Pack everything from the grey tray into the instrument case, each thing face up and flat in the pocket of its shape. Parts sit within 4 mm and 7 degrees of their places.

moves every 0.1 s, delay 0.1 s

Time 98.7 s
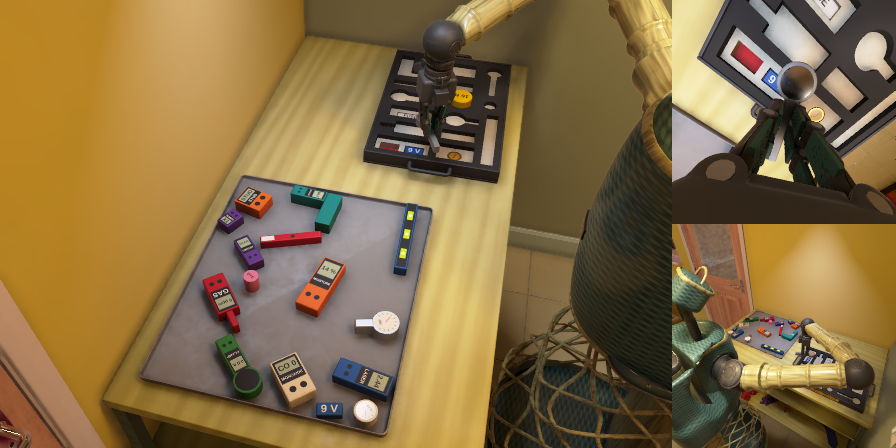C547 R555745553500600499599500515013e653664615

R532500543500508499500
R532500544500508499500
R531500544501507500500
R531500544501507500500
R532500544501508499500
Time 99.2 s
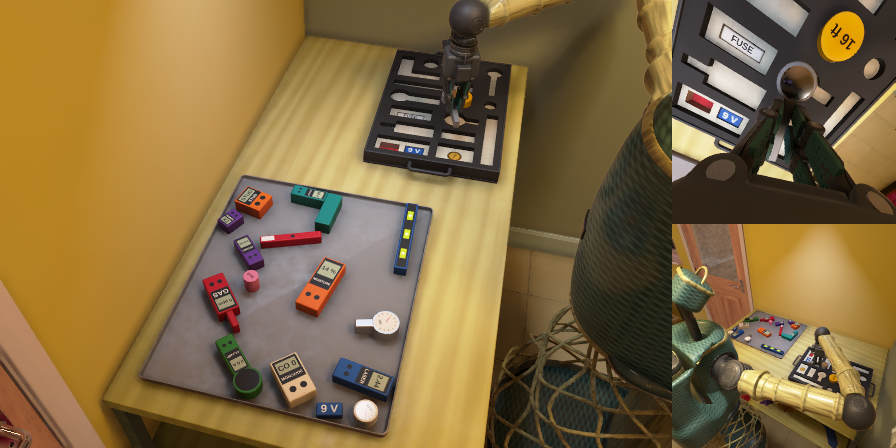C547 R572745577500600499600500501013e683678617

R532500544501508499500
R532501544501508499500
R532500545501507499500
R532501545501507499500
R531502544501508499500
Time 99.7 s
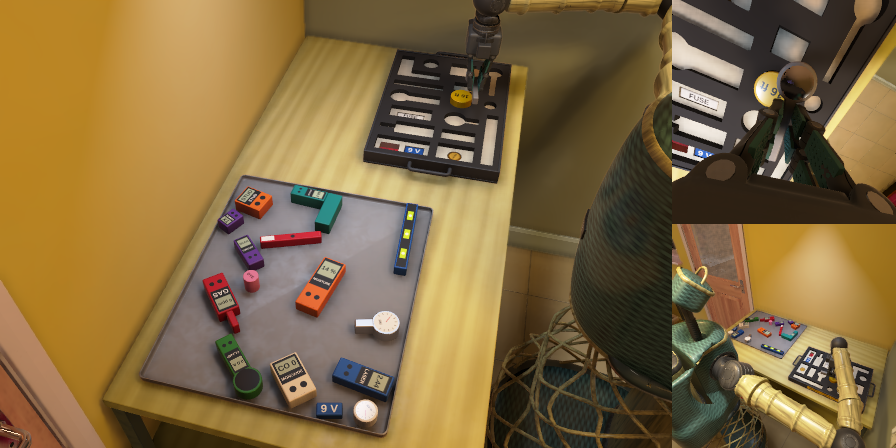C547 R589745601500600499599500487013e707695612

R531504543501507499500
R530506542501506500500e525519487
R526509537501504500500e520514489
R522512530501502499500e516512491
R515516521501501499500
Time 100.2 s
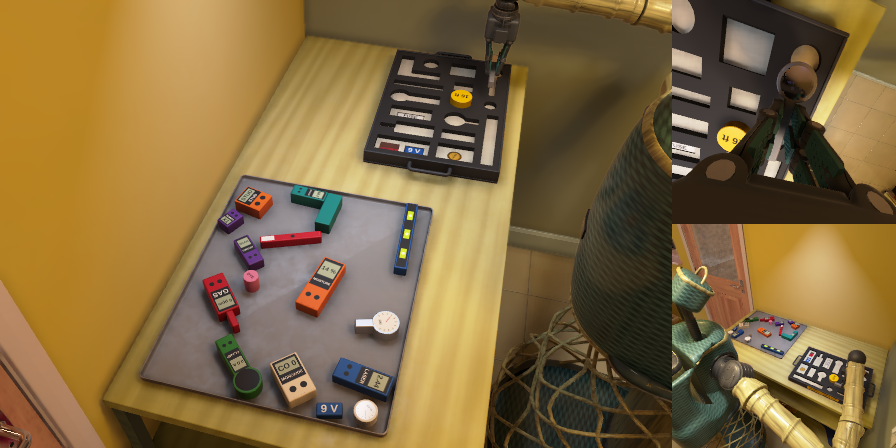C547 R605749623500600499597500477013e721707605

R508516512
R503513504
R500508500
R499504498
R499500497
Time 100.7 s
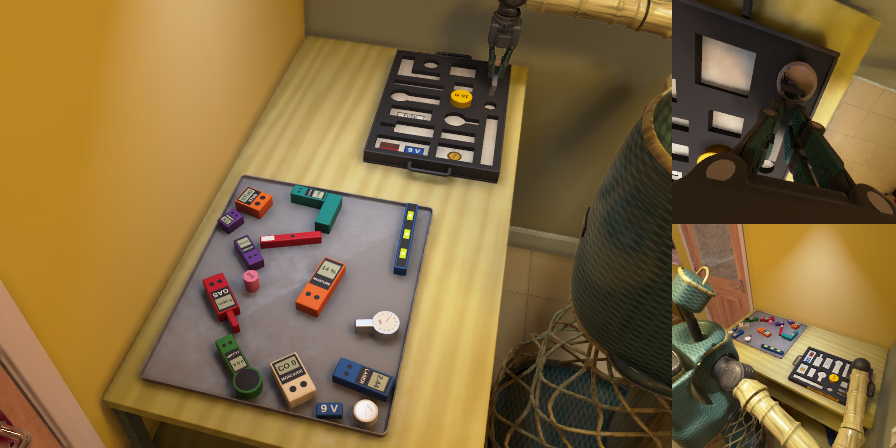C547 R608757628500600499597499477013e724710603

hold
hold
hold
hold
R499500498
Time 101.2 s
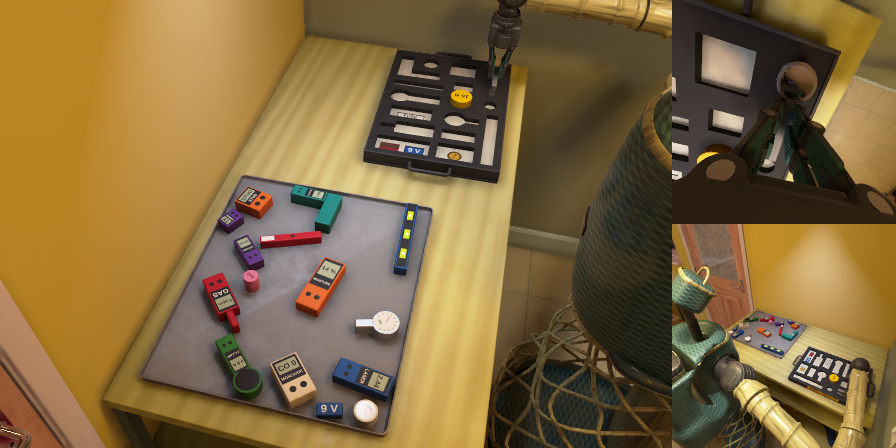C547 R608756627500600499597499477013e724710604

R499500498
hold
hold
hold
R501502501
